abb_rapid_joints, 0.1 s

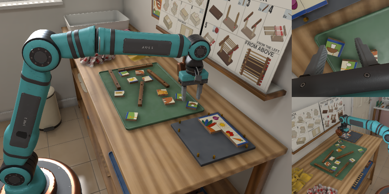R joints 28 18 79 -1 83 -94, 748 -372 81, 0 -1 -100, -91 41 0, 56. Camera 69 -945 646, 51 67 -55, 80 -61 0
MoveAbsJ [28.3,18.1,78.9,-0.5,82.7,-94.3], vmax, fine, tool0;
g_MoveTo 55.6;

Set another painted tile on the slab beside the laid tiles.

MoveAbsJ [22.6,14.4,84.1,0.0,81.4,-86.1], vmax, fine, tool0;
